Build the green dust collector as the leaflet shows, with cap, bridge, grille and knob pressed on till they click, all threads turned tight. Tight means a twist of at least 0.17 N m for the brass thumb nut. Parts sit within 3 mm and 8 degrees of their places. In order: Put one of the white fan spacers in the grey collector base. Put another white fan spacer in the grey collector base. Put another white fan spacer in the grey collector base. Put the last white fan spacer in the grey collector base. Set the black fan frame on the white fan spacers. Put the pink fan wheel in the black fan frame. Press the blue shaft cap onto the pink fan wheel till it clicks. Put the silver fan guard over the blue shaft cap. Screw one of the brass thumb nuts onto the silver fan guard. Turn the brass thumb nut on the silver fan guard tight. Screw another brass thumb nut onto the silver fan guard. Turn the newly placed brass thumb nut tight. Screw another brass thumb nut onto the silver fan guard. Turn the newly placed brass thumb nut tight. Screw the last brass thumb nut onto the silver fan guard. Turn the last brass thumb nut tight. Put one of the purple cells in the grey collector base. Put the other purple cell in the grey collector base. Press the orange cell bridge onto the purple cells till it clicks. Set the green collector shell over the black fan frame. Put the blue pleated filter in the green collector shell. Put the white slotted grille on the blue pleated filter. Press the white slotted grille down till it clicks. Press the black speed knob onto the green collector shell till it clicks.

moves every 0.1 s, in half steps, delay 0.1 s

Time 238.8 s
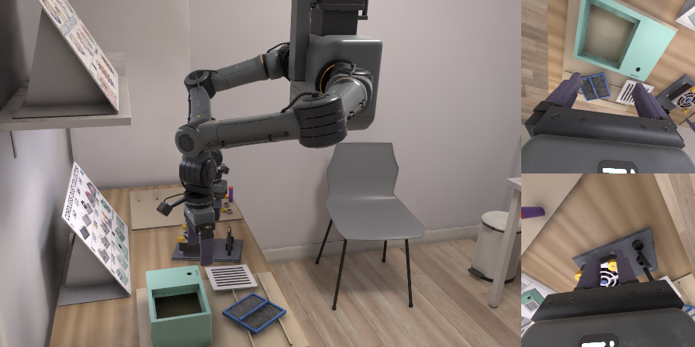C521 R464688624500600500598500480031e448590689 L468657512500600500458500591094e533565488

R505510545500466500500
R503508546500464500500
R504508547500464500500
R504508547500466500500e502486539
R506508546500466500500
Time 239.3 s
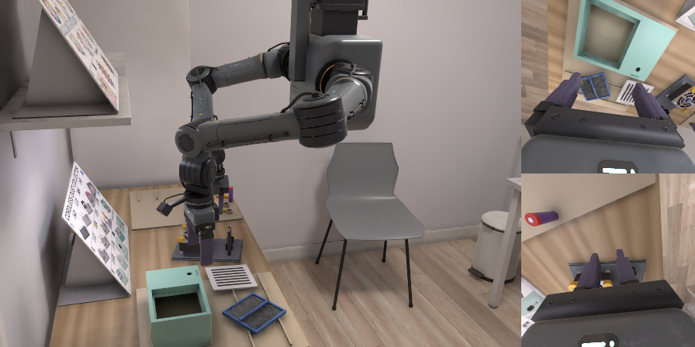C521 R465690637500600500599500514031e449588701 L468657512500600500458500591094e533565488

R505508545500464500500
R505508545502464499500
R506508546500466500500
R504508547500466500500
R504508547500464500500
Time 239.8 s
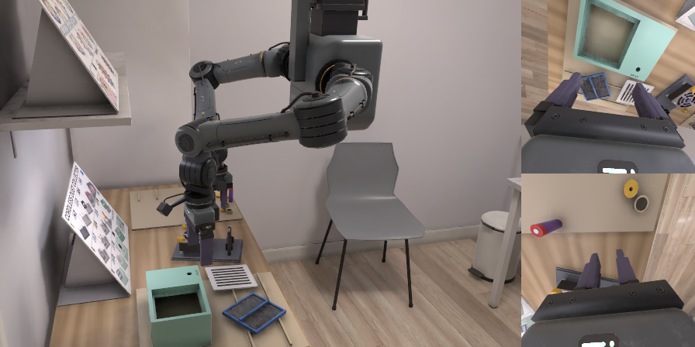C521 R467693651500600500587500549031e451585714 L468657512500600500458500591094e533565488

R503508546500464500500
R505508545500466500500
R506508546500466500500e511484535
R505508545500464500500e513486534
R503506546500464500500e523498545
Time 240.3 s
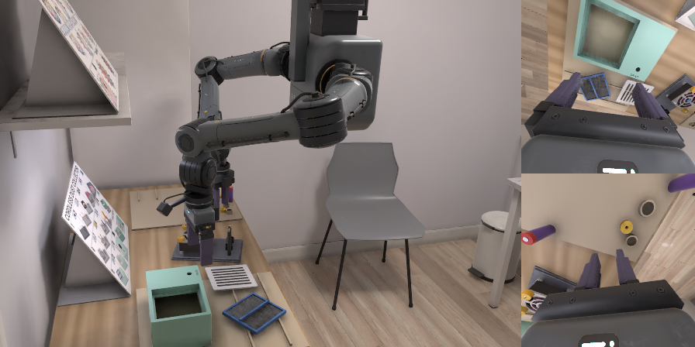C521 R468695662500600500569500573031e454582722 L468657512500600500458500591094e533565488

R505508545500466500500e530508550
R506512542500468500500e527506545
R504514534500472500500e524506537
R502514521500484500500e520512526
R500510509500494500500e514514513
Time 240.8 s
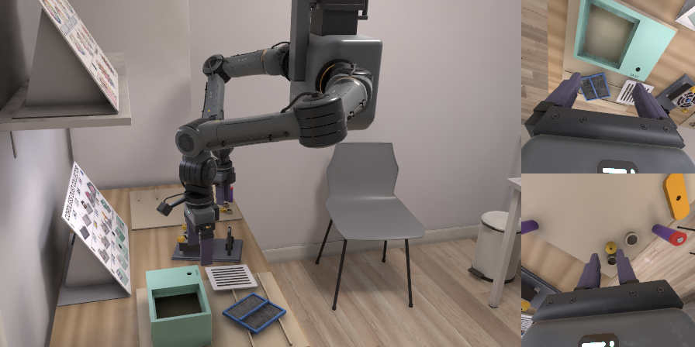C521 R469698674500600500541500591031e462584735 L468657512500600500459500591094e533565488

R499508503
hold
R500502500
hold
hold
hold
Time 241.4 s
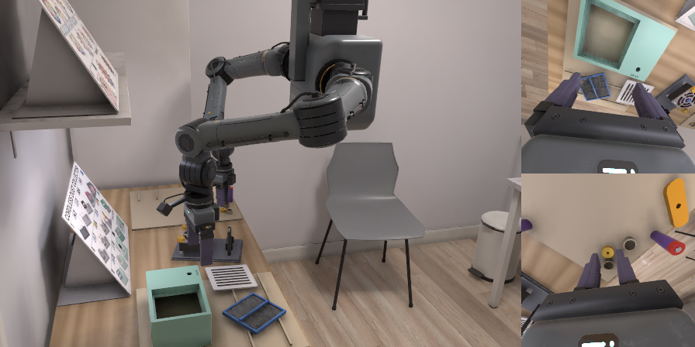C521 R469699675500600500540500592031e462585735 L468657512500600500458500591094e533565488

hold
R500512500500506500500
R499524498500510500500
R499530498500508500500
R502528499500506500500
R500518500
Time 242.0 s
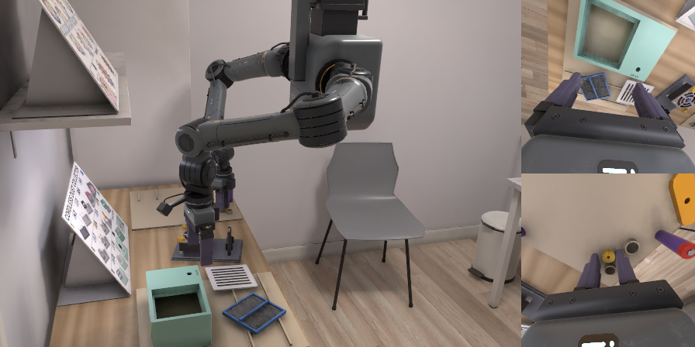C521 R469705675500600500546500589031e462589734 L468657512500600500458500591094e533565488

R500508500
hold
R500502500
R500500500500500500469
hold
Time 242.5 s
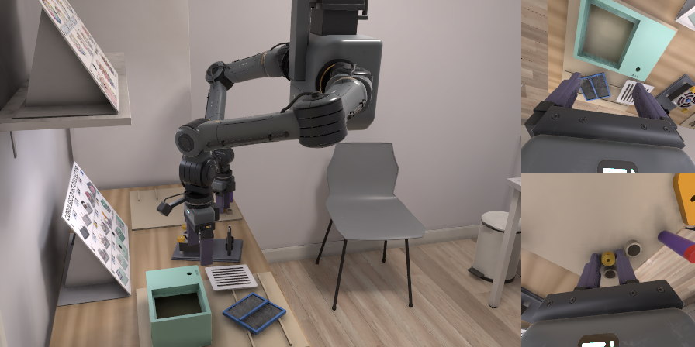C521 R469706675500600500546500589031e462590733 L468657512500600500459500591094e533565488

hold
hold
hold
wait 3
R500480500
R500458496500498500500
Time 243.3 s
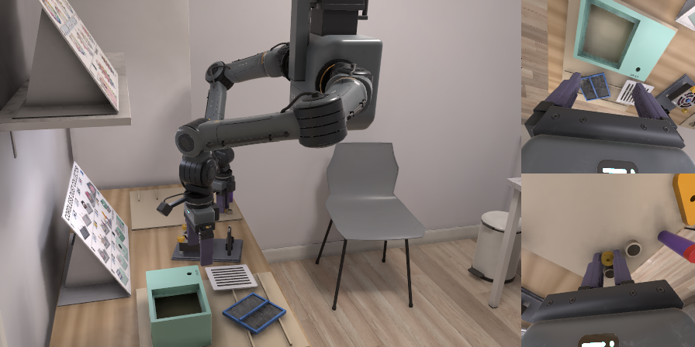C521 R469706675500600500546500589022e462589734 L468657512500600500458500591094e533565488

R497450486500486500500
R496454471500474500500
R497466454502466499500
R497478445502464499500e463492440
R494486440500464500500e464492438
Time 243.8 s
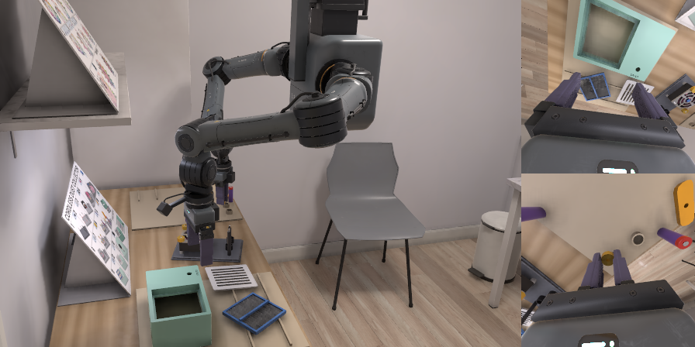C521 R469695669500600500530500595022e459585731 L468657512500600500458500591094e533565488

R494490440500462500500
R497490441500462500500
R497490441500464500500
R494492440500464500500
R494492440500462500500
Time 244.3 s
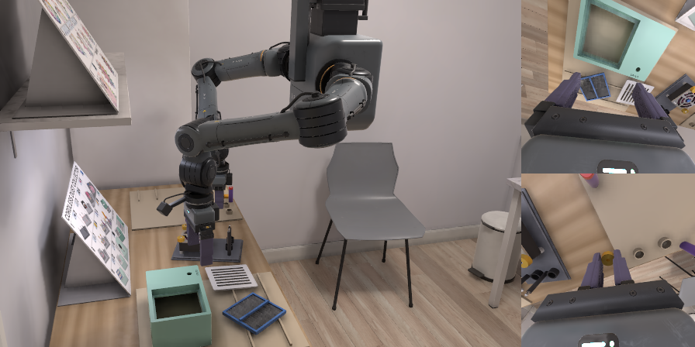C521 R467692652500600500495500600022e451584713 L468657512500600500459500591094e533565488

R496490439500462500500
R496490439500462500500
R497492441500464500500
R495492442498464501500
R495490442498462501500e494486440
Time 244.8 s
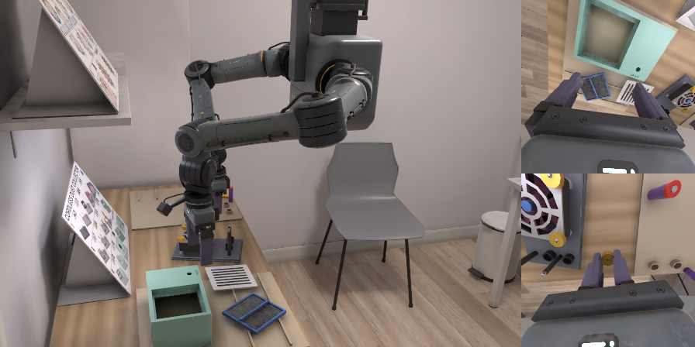C521 R466689636500600501460499592022e447583696 L468657512500600500458500591094e533565488

R494490440500462500500
R496492439500464500500
R496492439500464500500
R495490442500462500500
R494490440500462500500
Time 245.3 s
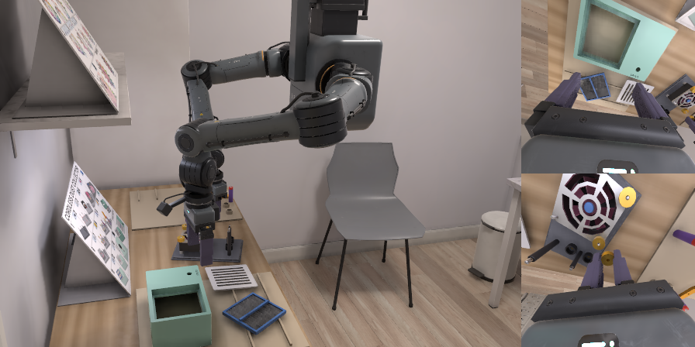C521 R465687619500600500430500572022e446580679 L468657512500600500459500591094e533565488

R494490440500464500500
R497492441500464500500
R495492442498462501500
R495494442498464501500
R496504448500468500500
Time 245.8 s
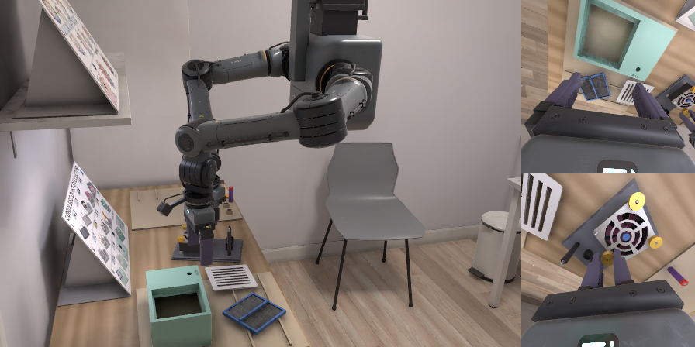C521 R463685601500600500408500539022e450577661 L468657512500600500458500591094e533565488

R497516459500474500500
R498518479500486500500
R500514496
R500510500
R500506500
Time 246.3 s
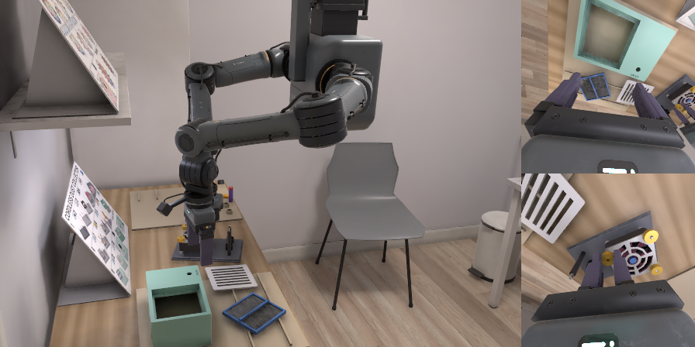C521 R463688594500600500403500524022e452579655 L468657512500600500459500591094e533565488

hold
hold
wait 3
R501504502
R501510502
R501510502
